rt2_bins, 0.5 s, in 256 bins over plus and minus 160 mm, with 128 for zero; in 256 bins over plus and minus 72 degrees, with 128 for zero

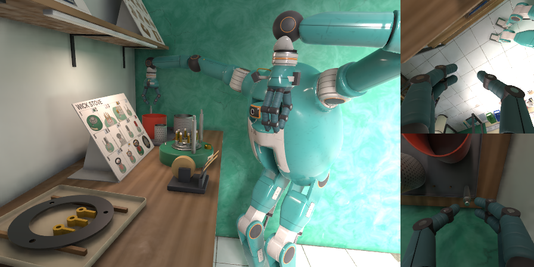R 314 -788 181, 1 -1 -100, 85 -53 1, 25, tips 0 -22 145, 12 21 147, -12 21 146. L 402 287 257, 1 0 -100, -96 -27 -1, 35, tips 0 27 145, 12 -25 146, -12 -25 147. Base. Camera 919 722 386, -53 -81 -24, -84 54 4

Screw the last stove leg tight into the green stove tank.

0 128 129 96 128 128 128 203 128 128 128 128 128 128 128 128 128 128 128 128 128 128 128 184 128 128 128 128 128 128 128 128 128 128 128 128
